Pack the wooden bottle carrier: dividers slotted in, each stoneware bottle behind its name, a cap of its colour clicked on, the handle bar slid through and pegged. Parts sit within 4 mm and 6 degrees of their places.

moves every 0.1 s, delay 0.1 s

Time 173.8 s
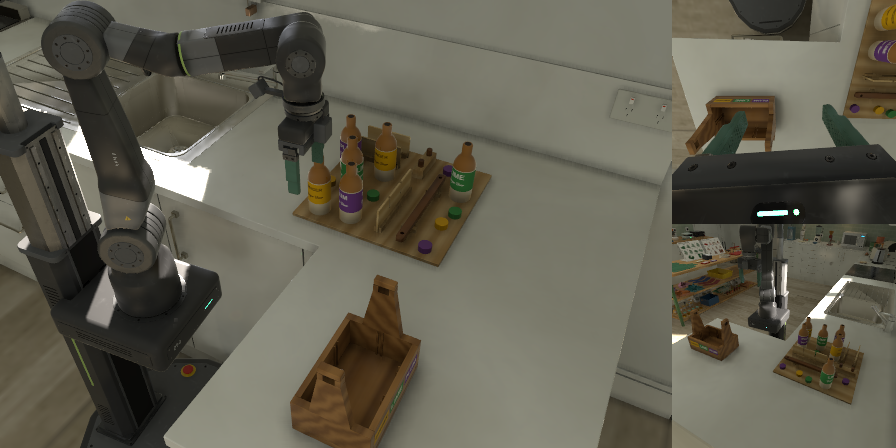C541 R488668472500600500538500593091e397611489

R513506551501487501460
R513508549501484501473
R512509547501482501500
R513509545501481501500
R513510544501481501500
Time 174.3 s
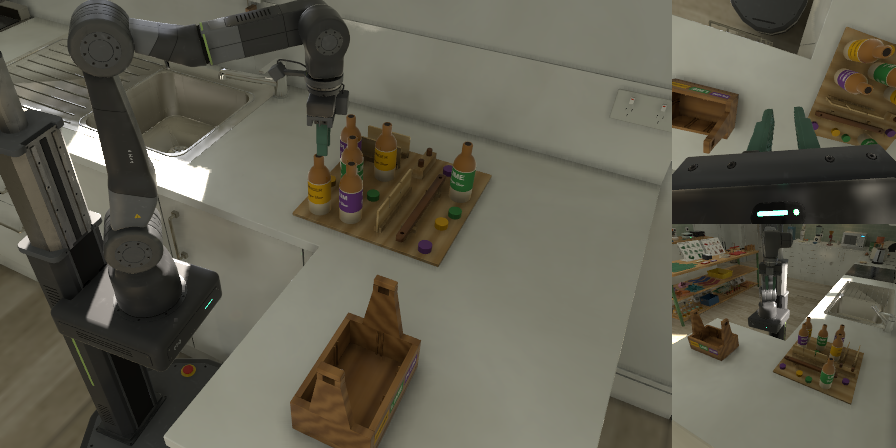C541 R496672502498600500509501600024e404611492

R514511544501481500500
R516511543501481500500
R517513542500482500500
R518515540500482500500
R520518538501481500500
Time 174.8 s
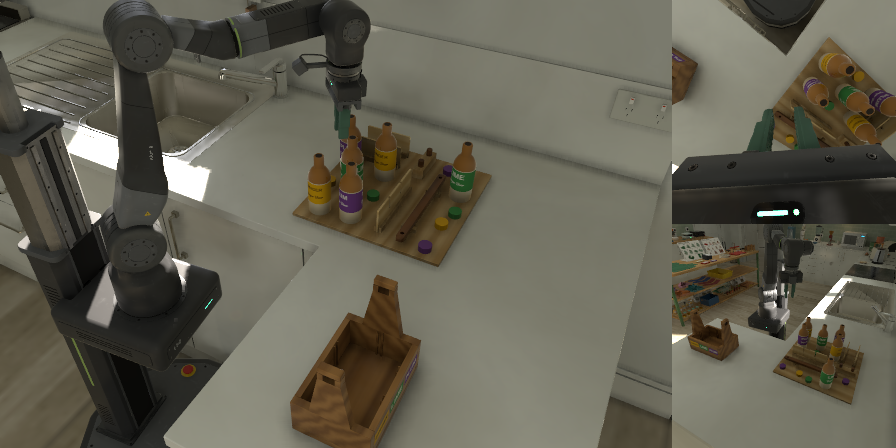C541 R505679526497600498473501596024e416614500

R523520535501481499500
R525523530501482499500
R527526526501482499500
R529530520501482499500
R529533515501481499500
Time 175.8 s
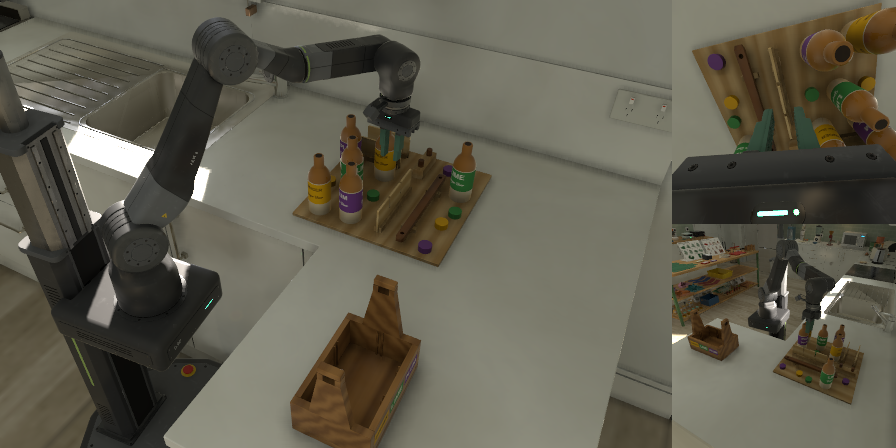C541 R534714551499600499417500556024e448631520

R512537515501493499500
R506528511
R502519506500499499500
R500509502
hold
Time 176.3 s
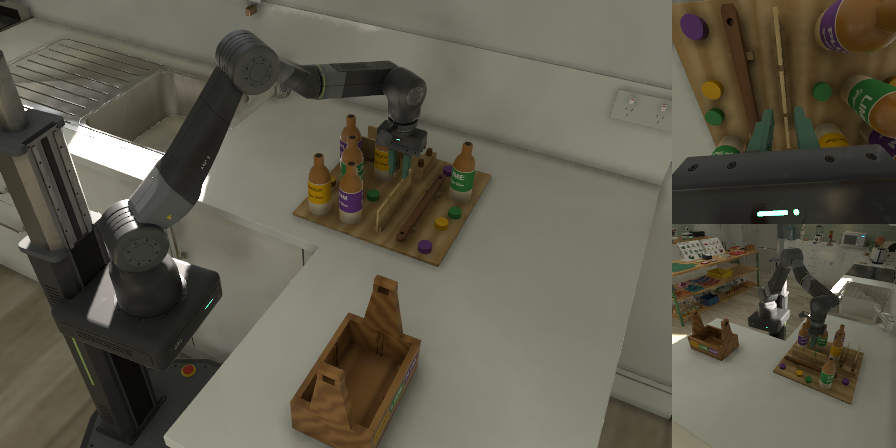C541 R539730557500600500412500548024e457640527

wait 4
R498498499
hold
hold
R498500500
R498504500
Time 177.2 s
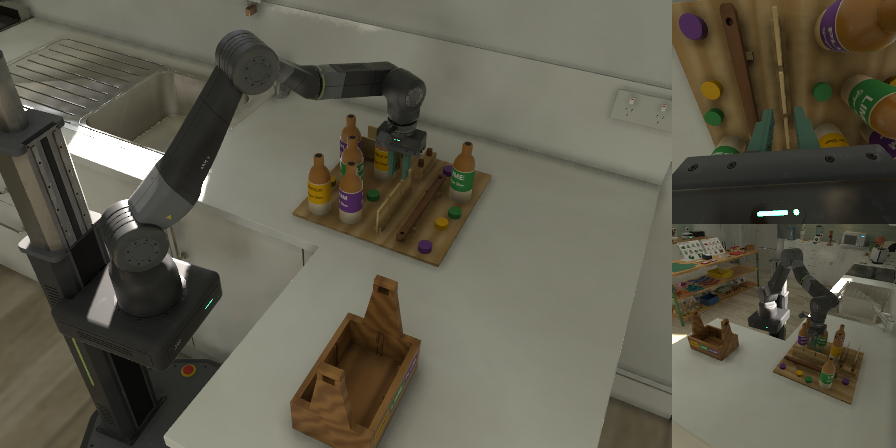C541 R539730557500600500412500548024e457640527

R499510499
R499518499
R499523499
R499521500
R499515500
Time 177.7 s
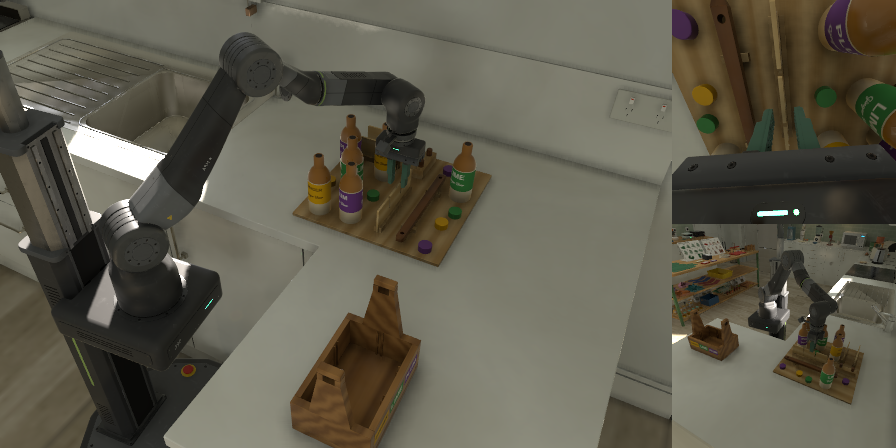C541 R539738557500600500412500548024e459642528

R498511499
R498507499
R499503499
hold
R499499500
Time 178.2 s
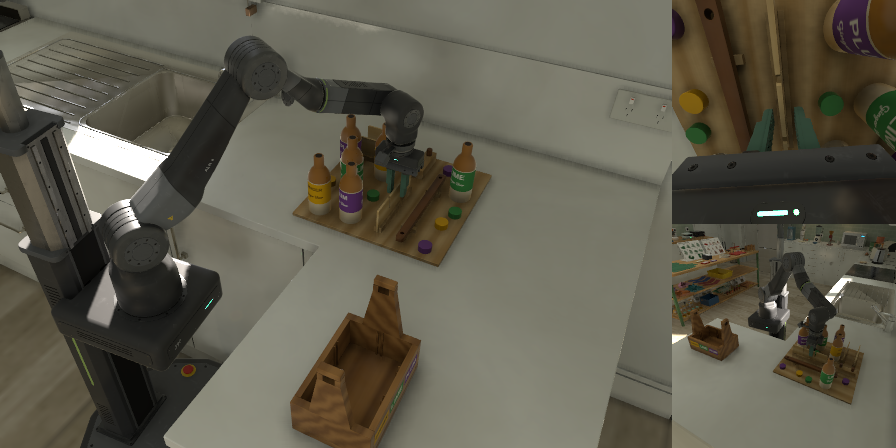C541 R539744557500600500412500548024e461644529

R499499500500500500476
hold
hold
hold
hold
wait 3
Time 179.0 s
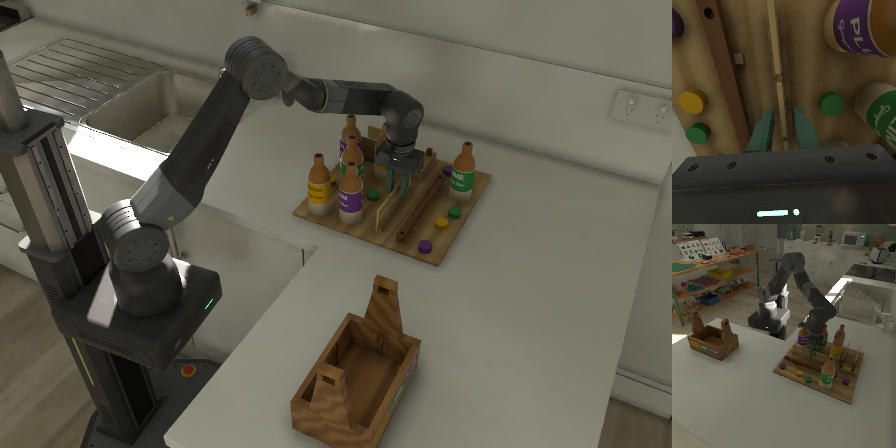C541 R539744557500600500412500548024e461644529

hold
hold
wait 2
R499491499
R498483498
R496480490
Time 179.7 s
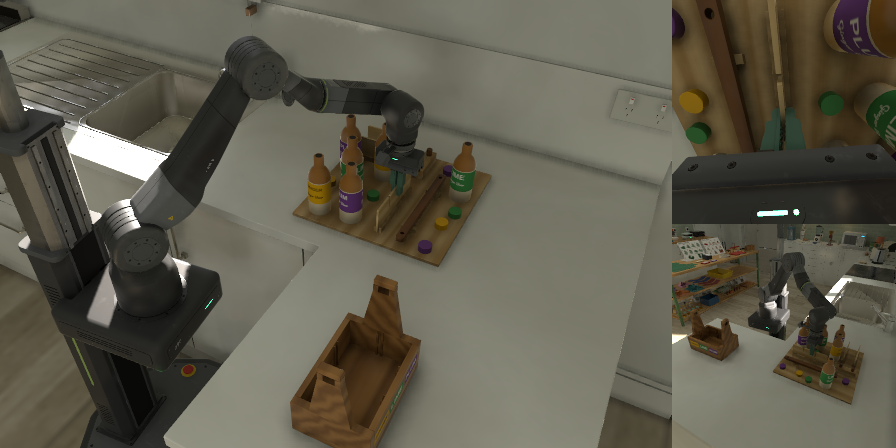C541 R539743557500600500412500548004e461643529

R493481479
R489481465
R486481454
R484482449
R484484449
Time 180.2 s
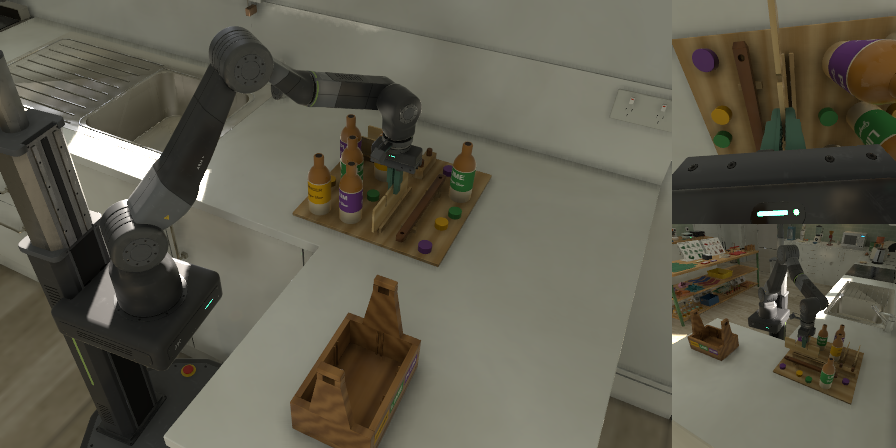C541 R535733543500600500412500548004e454634520

R484485449500499500500
R484485449500497500500
R483485449499495500500
R482485449499494500500
R482486449500493500500
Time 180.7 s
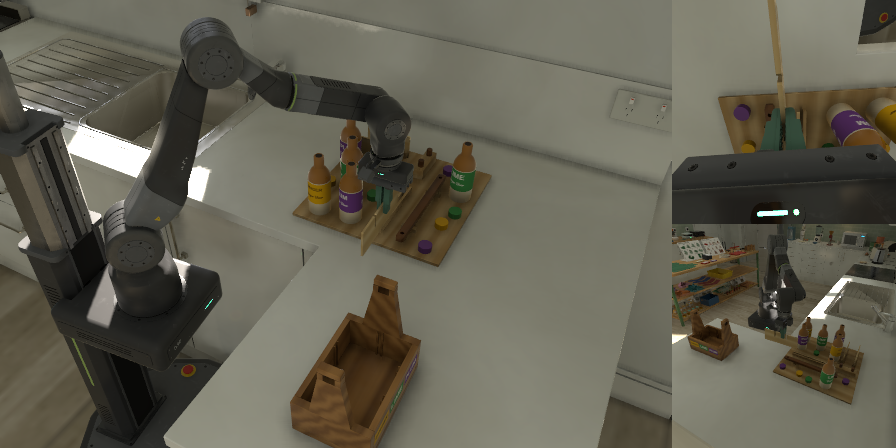C541 R528725517500600501411500545004e444624505

R482486449500492500500
R481487449499492500500
R480488450499492500500
R479488450499492501500
R480488449499492501500
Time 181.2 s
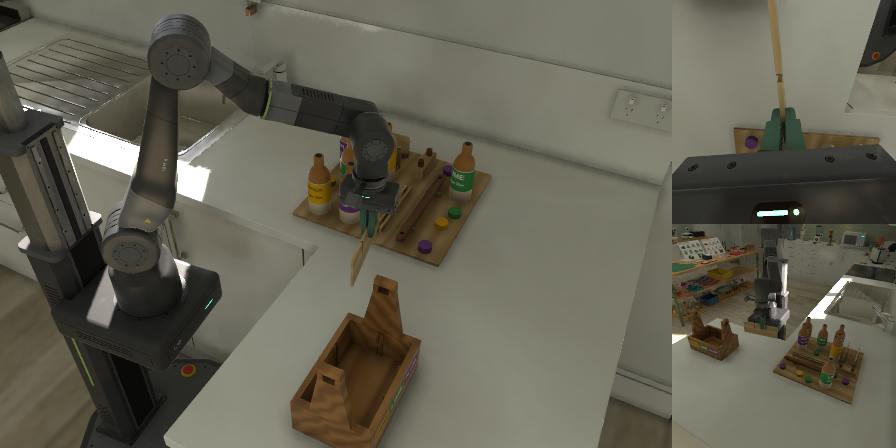C541 R518718489500600501405500532004e433618494

R480490449499492500500
R480491449500492500500
R482493448500492500500
R486496447499493500500
R492499447499493500500
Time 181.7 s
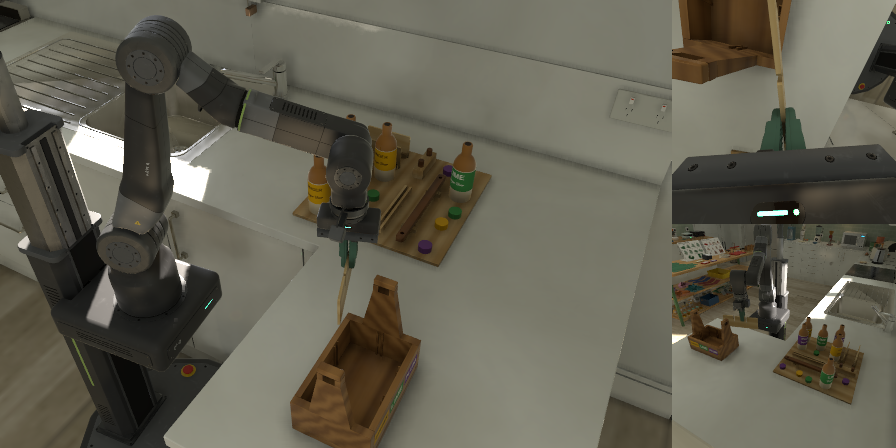C541 R507713461500600501401500517004e426616485

R498503447499494500500
R506508448499496500500
R512511452499497500500
R515514461
R514514471
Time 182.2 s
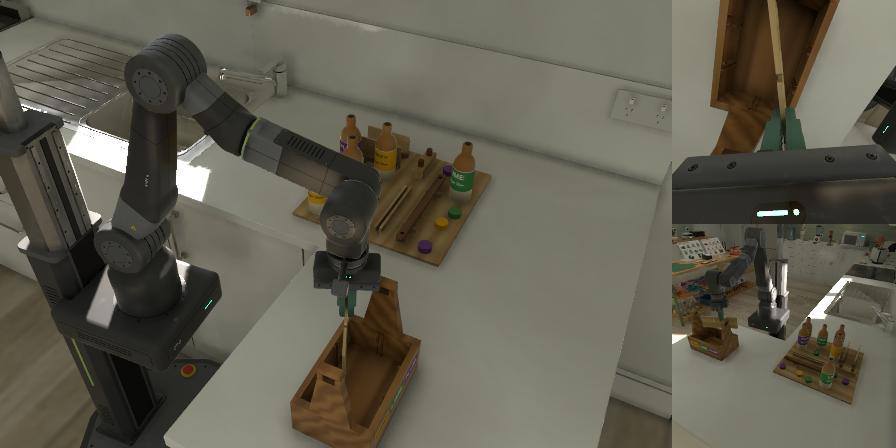C541 R507716430500600500400500505004e434620474

R509512484
R504509493
R501504498
R500501500
hold
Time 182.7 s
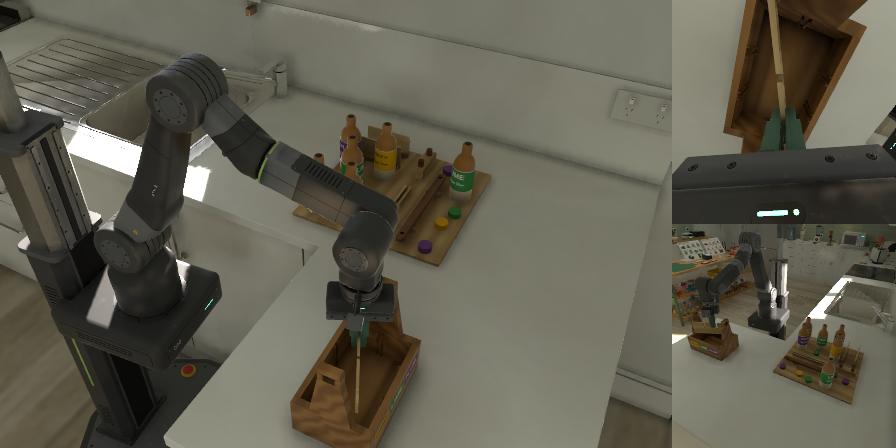C541 R511722421500600500400500505004e442624469

hold
hold
hold
R500500502
hold
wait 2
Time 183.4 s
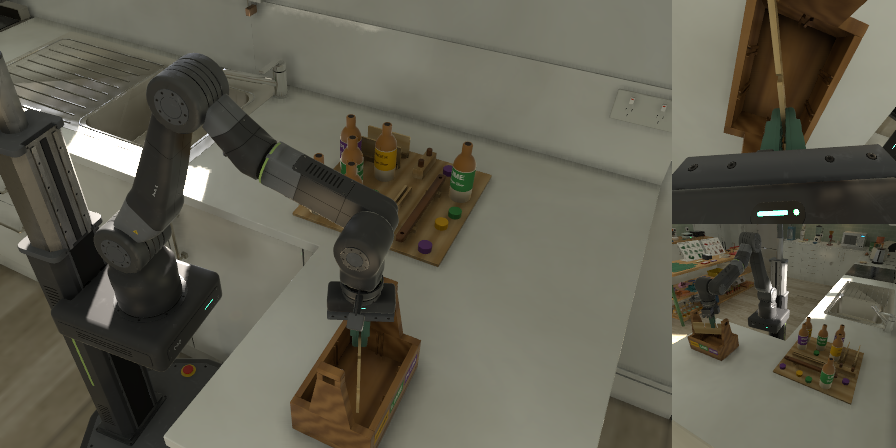C541 R511722421500600500400500505004e442624469

R499500500500503500500
R500500500500507500500
R501501500500511500500
R501501500500515500500
R501501500500518500500
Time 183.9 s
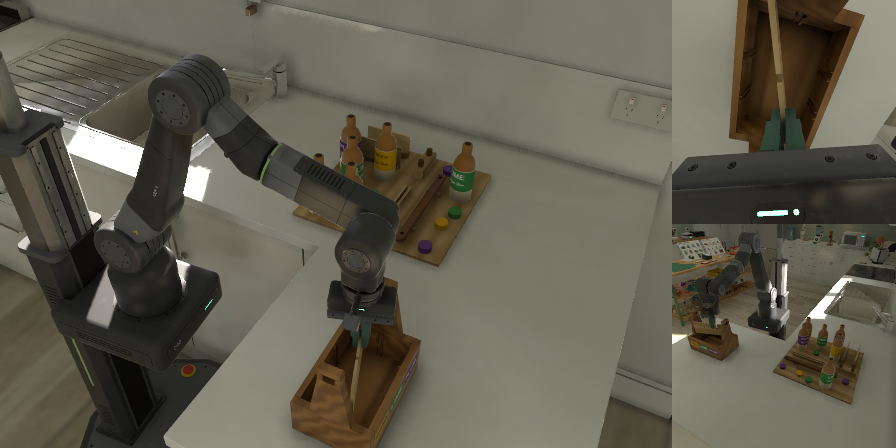C541 R512723421500600500402500518004e442624469

R501501500500518500500
R501501500500515500500
R500502500500512500500
R499505500500507500500
R499509500
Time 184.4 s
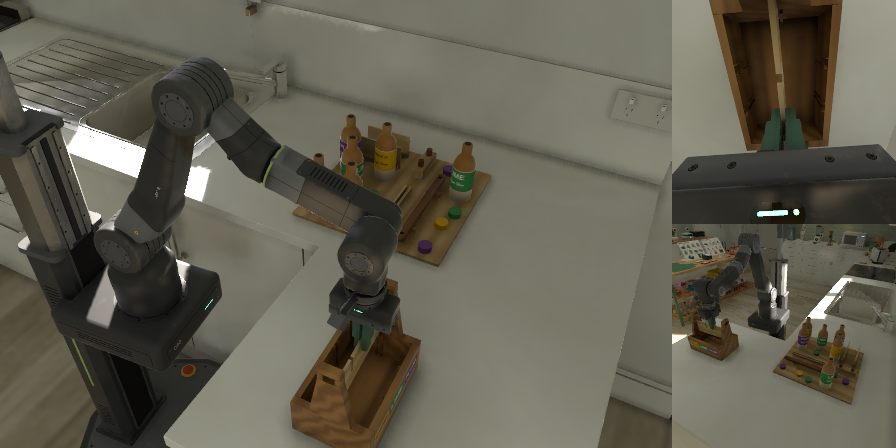C541 R513724421500600500411500545004e444625468

R499511500
R499513500
R499520500
R499526501
R499527501
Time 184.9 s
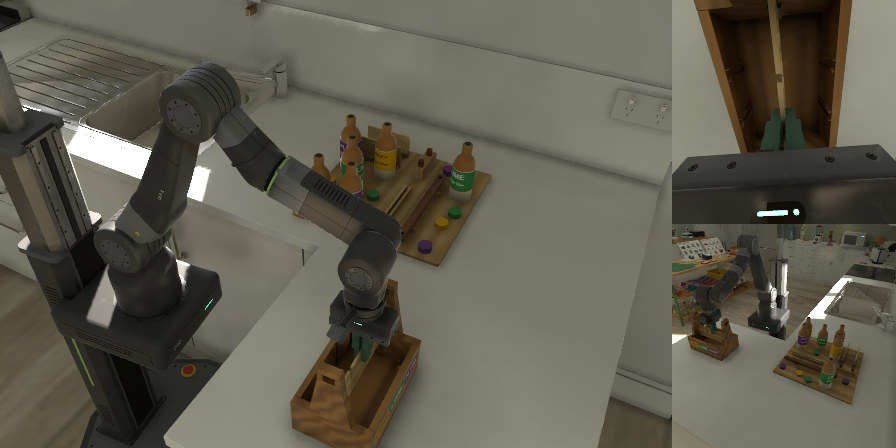C541 R513733421499600500411499546004e447627467

R499525500
R499518500
R499511501
hold
R499501500
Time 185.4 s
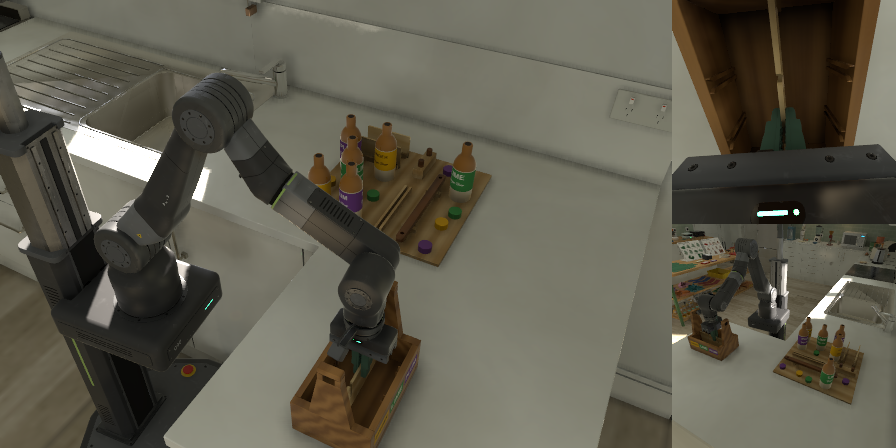C541 R513743421500600500411500545004e452631465

hold
hold
R499500500500500500512
hold
hold
hold
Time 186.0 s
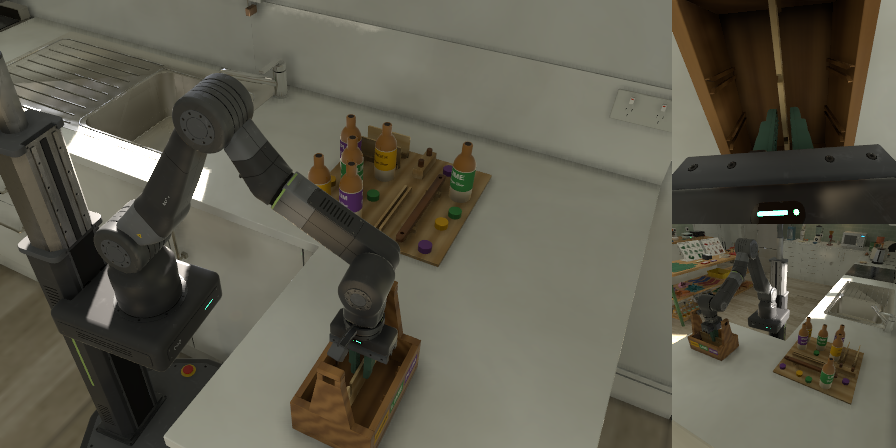C541 R513743421499600500411499545016e452631465

hold
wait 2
R499491501
R499480501
R497466503
R494457508500501500508
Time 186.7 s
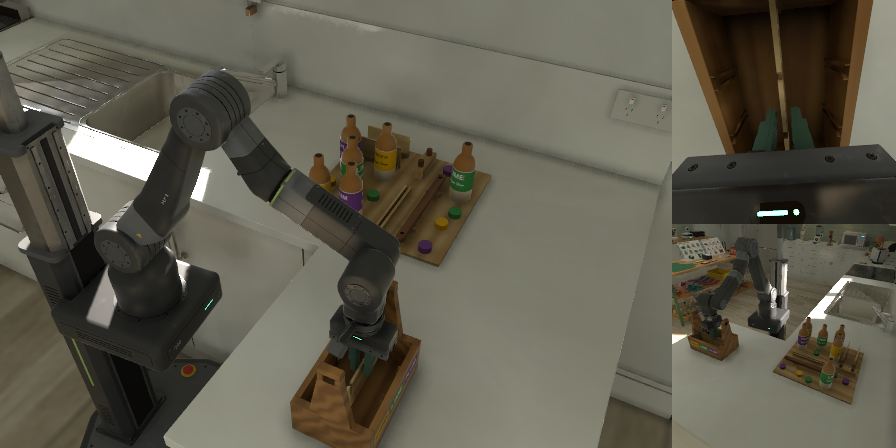C541 R513739421500600500411500545016e450629466

R489456518500503499500
R483461528501504499500
R479470537501505500500
R479478543501507500500
R481485548502509499500
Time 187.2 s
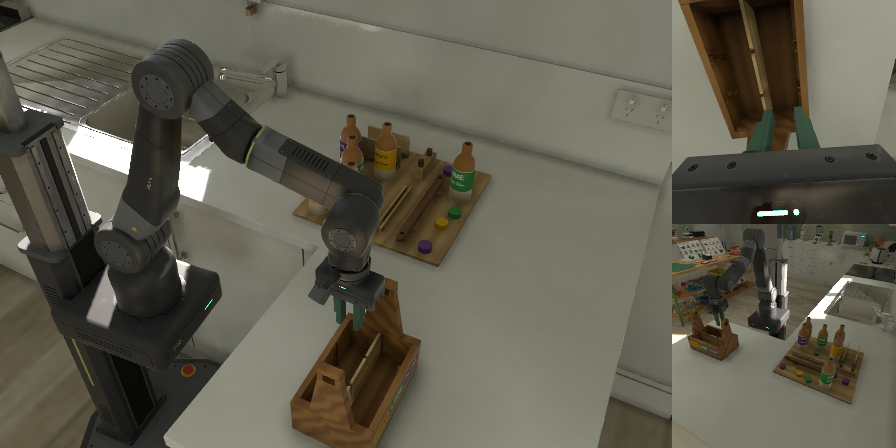C541 R507720430501600500413500550024e434619475

R484489550503510499500
R487491551503511499500
R491492553502513499500
R496493554502513499500
R499493553502513498500
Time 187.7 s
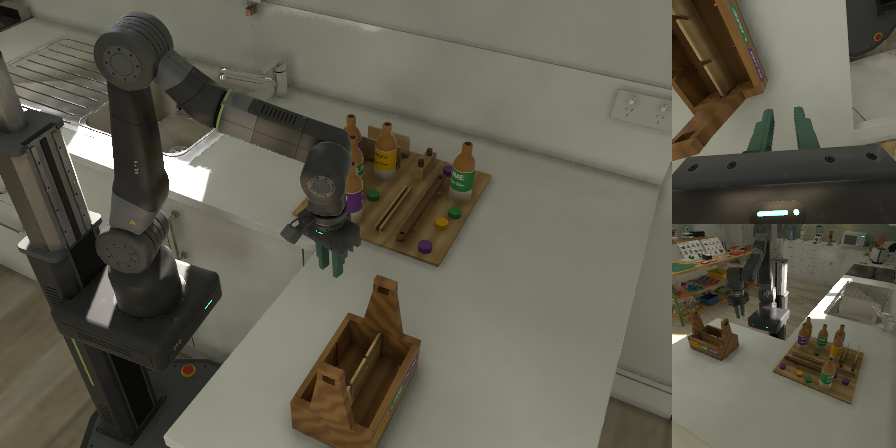C541 R498712460503600503426500567024e418614486

R502494552502513498500
R504494553502513499500
R507495553502513499500
R509495553502513498500
R510495553502514498500
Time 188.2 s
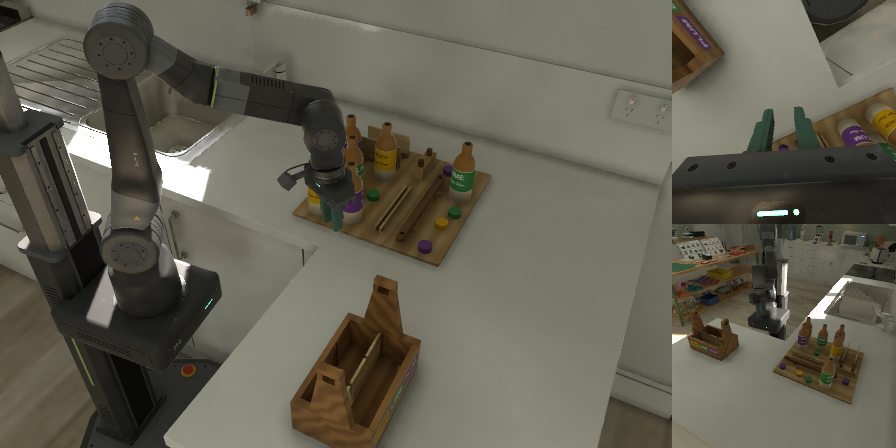C541 R500709489507600504445500583024e412612492

R510496552502514498500
R512497552502513498500
R512497552501513498500
R512498552501513498500
R512498551501513498500
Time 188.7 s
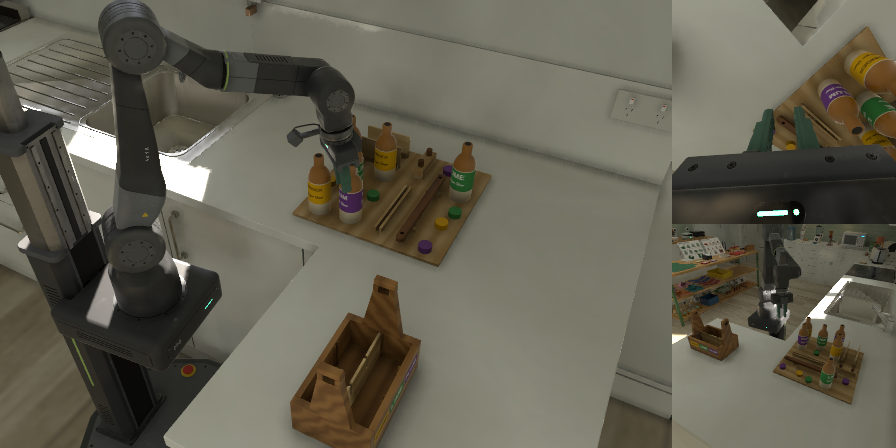C541 R506707518512599503468501595024e415613498

R513498551502513498500
R513499551501513498500
R512500551501513497500
R512500551501513497500
R512499550501513496500
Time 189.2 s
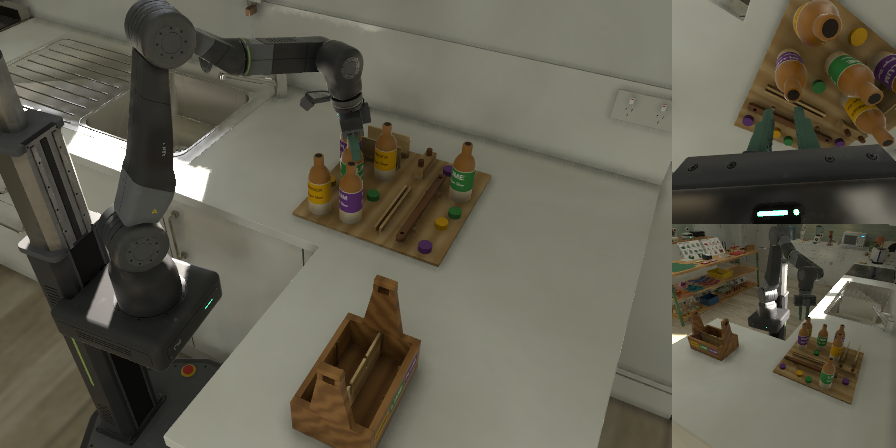C541 R512706544515599501490501600024e424617510

R512500550501513496500
R512501550500513496500
R512502550500513496500
R512504549500513496500
R512505549500512495500
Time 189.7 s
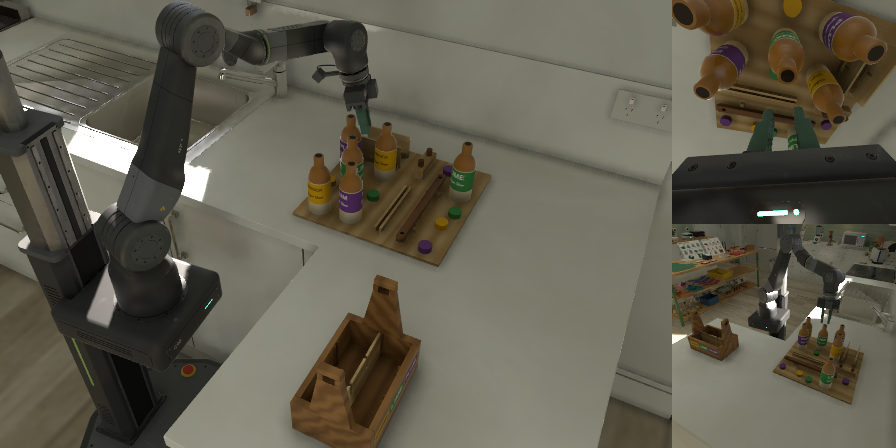C541 R520707575522597495518500598024e433626528

R512506549499512495500
R511507549499511496500
R511511549499510496500
R511514547499508497500
R510520545500506497500
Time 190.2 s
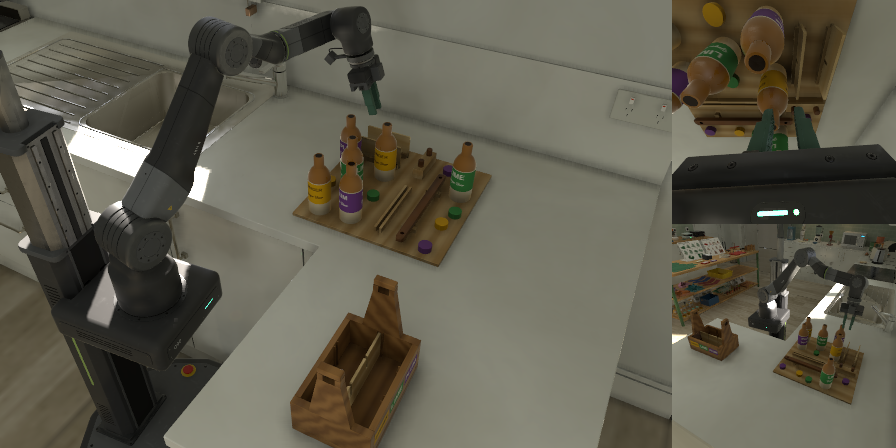C541 R527711603528595487540500592024e443643549

R509525541500505497500
R506529531500503498500
R505530520500502499500
R502522509
R500515503
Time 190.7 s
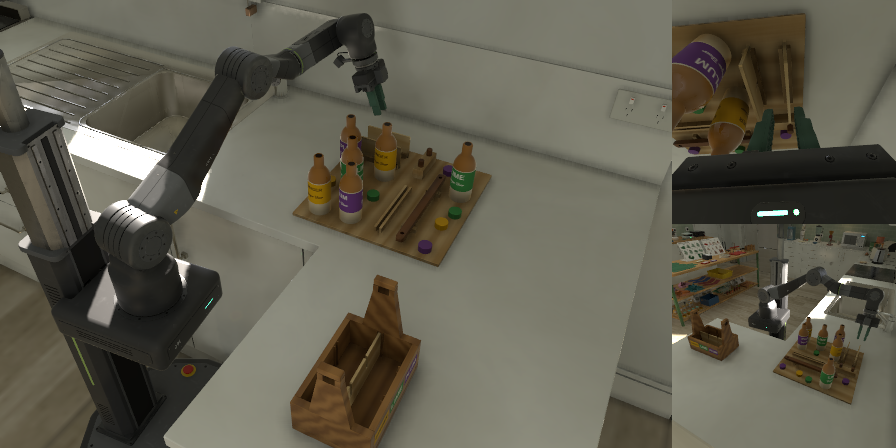C541 R532725623530594484548500588024e449667567

R499506500
hold
hold
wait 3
R500499497
hold
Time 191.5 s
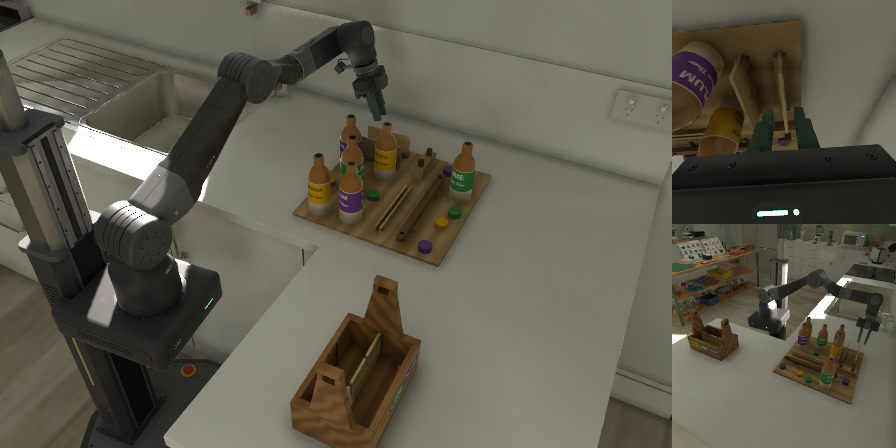C541 R532729624530594484548500588024e450669568

hold
hold
R499505499
R499511499
R499518499
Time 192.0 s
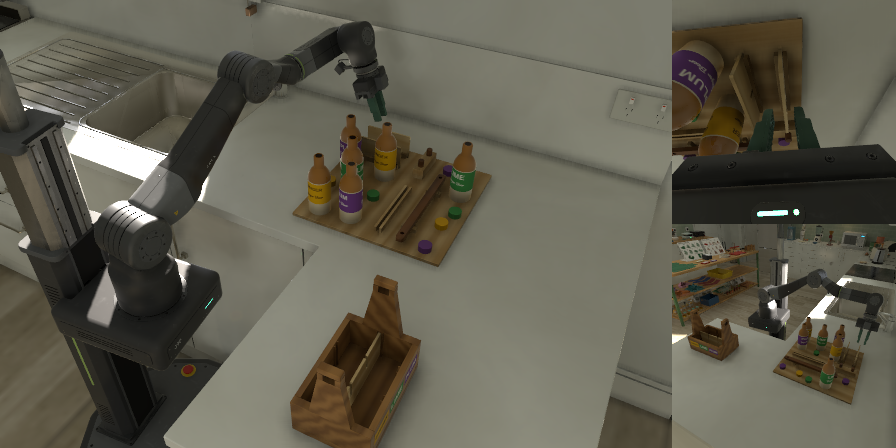C541 R532730623530594484548500588024e450669567

R500523499
R500522499
R500516499
R499510498
R499507499
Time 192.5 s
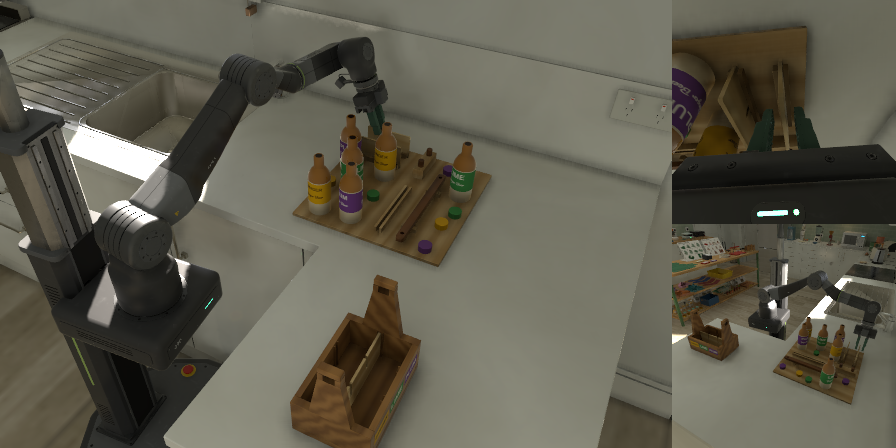C541 R533741623530594484548500588024e451671568

R499503499
R499501499
hold
R499499499500500500476
hold
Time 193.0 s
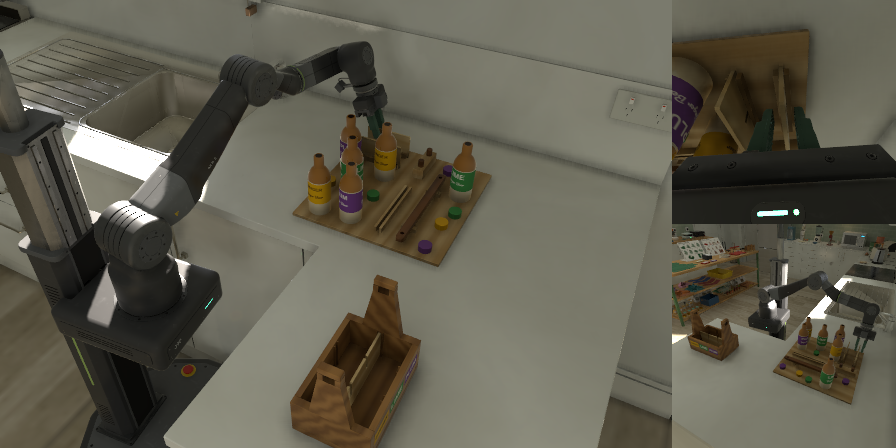C541 R533743623530594484548500588024e451671568

hold
hold
hold
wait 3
R499492499
R499483499
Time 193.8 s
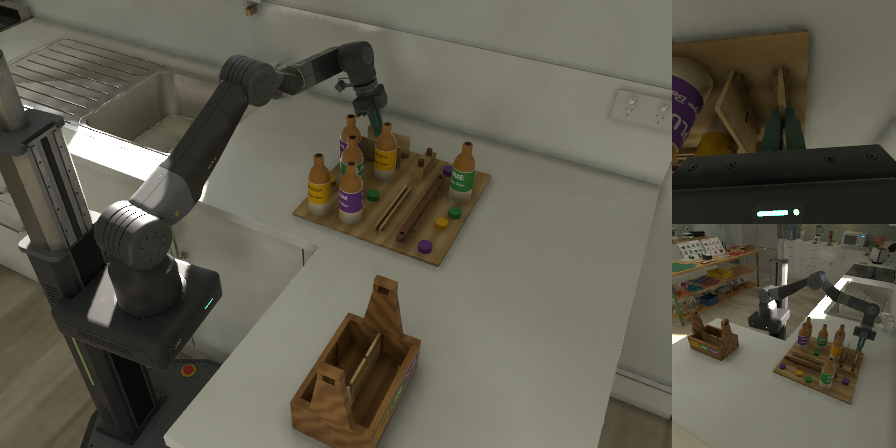C541 R532743623530594484548500588004e451671568

R499471498
R499461497
R499453494
R498449490
R497449484
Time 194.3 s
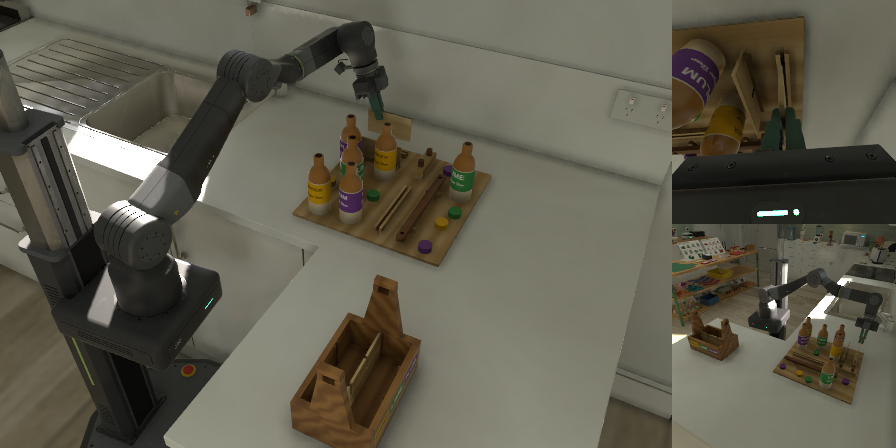C541 R532729623530594484548500588004e449667566

R496452478
R495456470
R493460464
R492467458
R490474454
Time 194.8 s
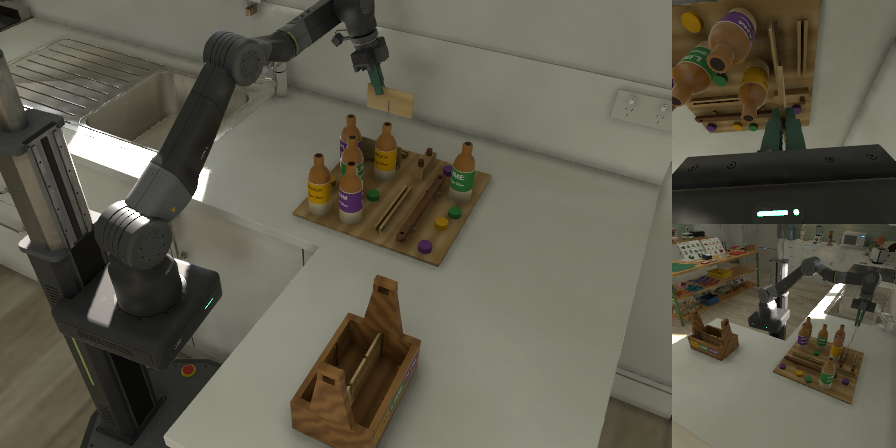C541 R530701609530594484548500588004e445650555

R489481451
R488485450
R487490449
R486493448
R485496448
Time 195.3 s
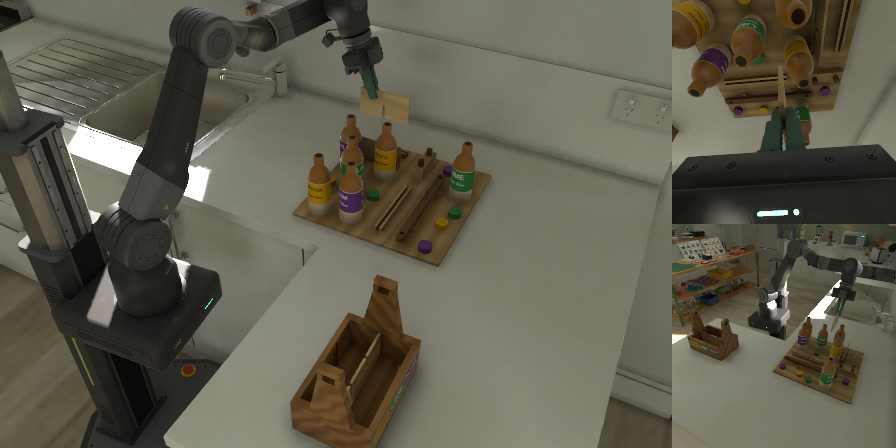C541 R525692585530594484548500588004e435629534

R485498448
R484499449
R482500449
R481501449
R480501450
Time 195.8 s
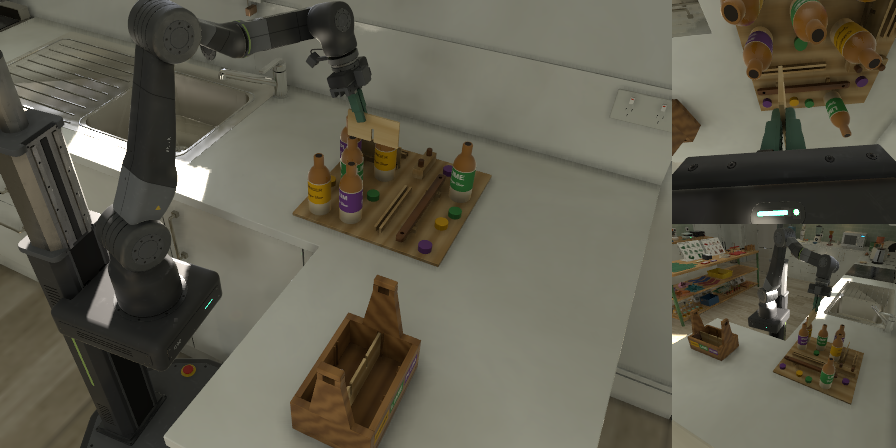C541 R516691554530594484548499588004e422618515

R480502451
R480502450499500499500
R480503450
R479503450
R480504450499500499500
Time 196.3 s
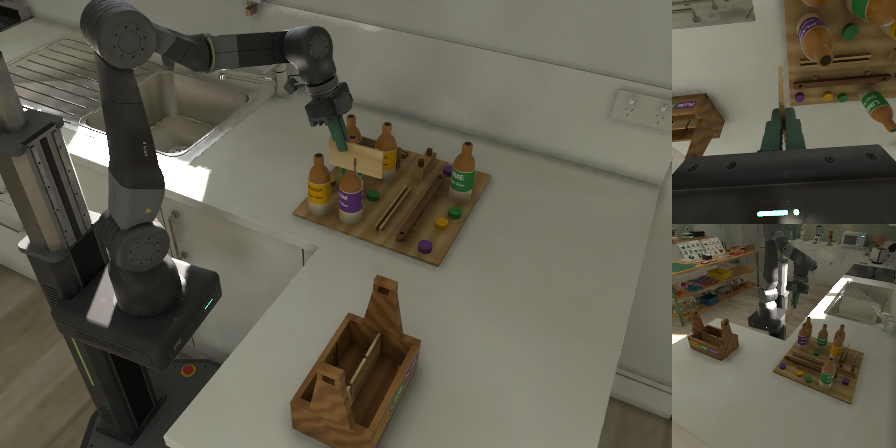C541 R506692530531594484547500588004e407612498

R481505450
R481506450
R482507450499500499500
R485507449
R487508449
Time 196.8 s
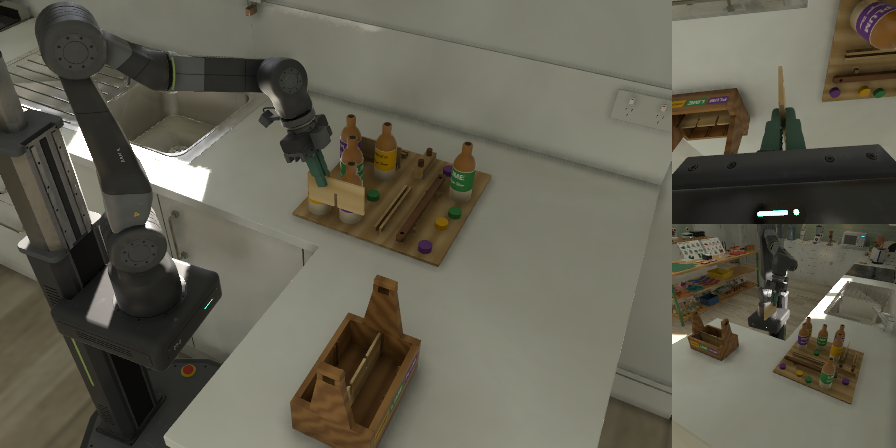C541 R494696500533593483547499588004e391611488

R489509449499500499500
R491509449
R494510448
R498511448498500499500
R502512448
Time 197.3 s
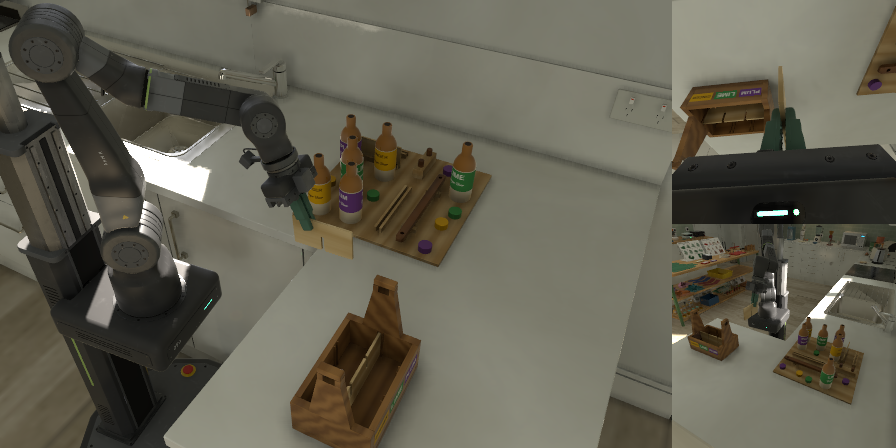C541 R488701471534593483546499589004e384612488

R505513448
R508514448499500499500
R510514449
R513514449499500499500
R515515450
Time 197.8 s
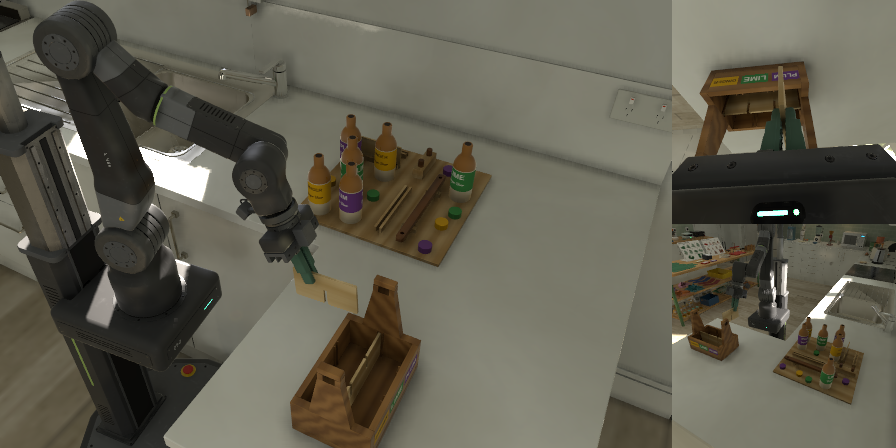C541 R491708443536592482546499589004e397611489

R516516452499500499500
R516516455
R514515462
R512513471
R508510482
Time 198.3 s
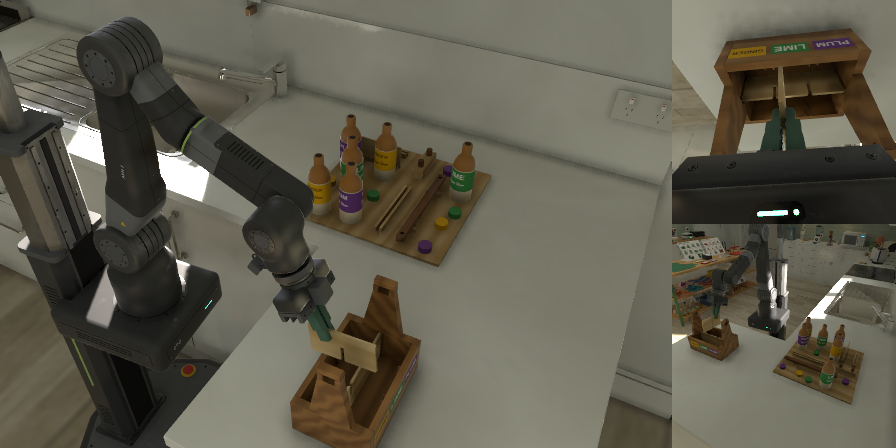C541 R498717418537591482546499589004e416614478

R505507491
R502503497
hold
hold
hold
hold
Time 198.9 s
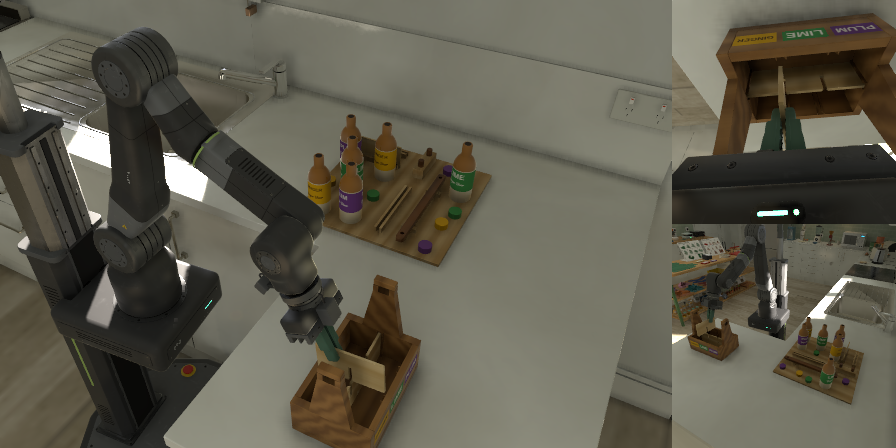C541 R501721413537591481546500589004e421616474

R499500502
hold
R499499502
hold
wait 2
R500504501
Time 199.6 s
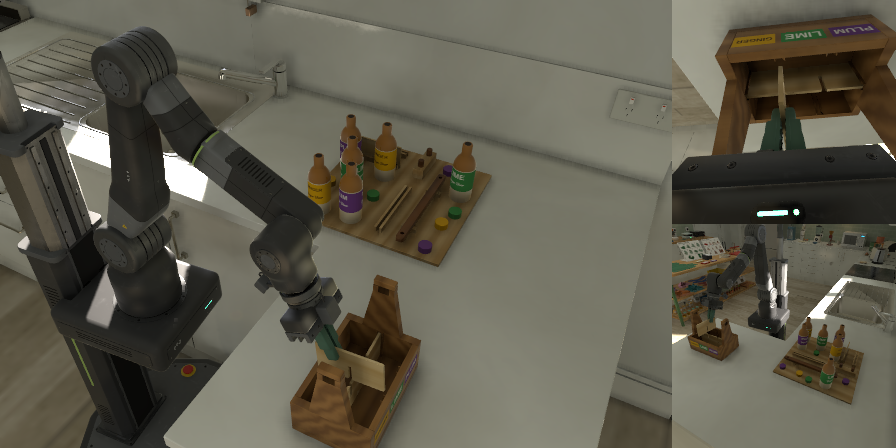C541 R501721413537591481546500589004e421615475

R500508501
R499508500499499500500
R499506500
R498504501500500500500
R497503502
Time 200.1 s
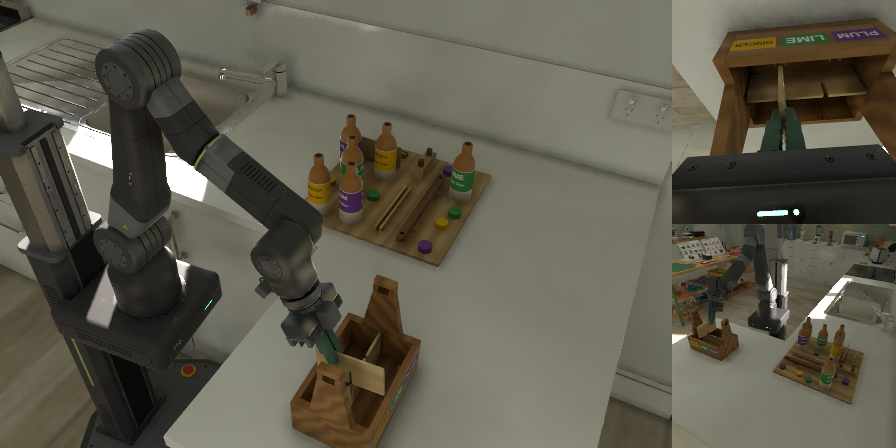C541 R501724413537591481545500589004e423616474

R498502502
R499502501
R499503501501500502500
R500505500502500503500
R500508500502500504500
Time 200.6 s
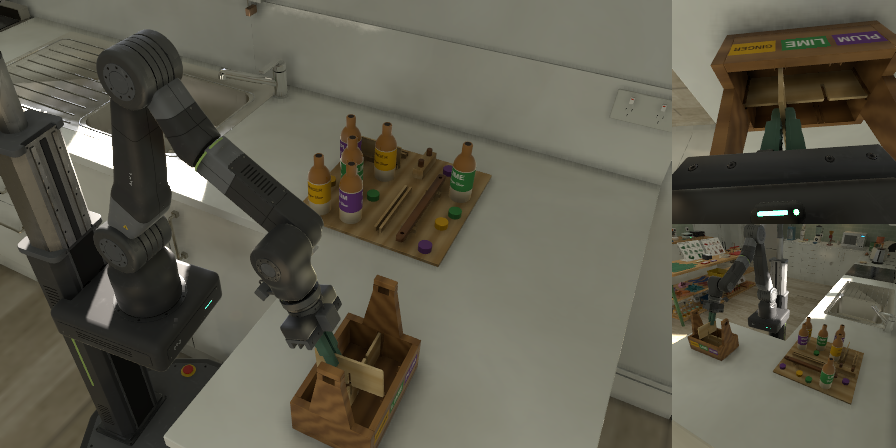C541 R501726414536591481545500589004e424616473

R501511500502500504500
R501516500501500503500
R500520500501500502500
R500523500
R499523501
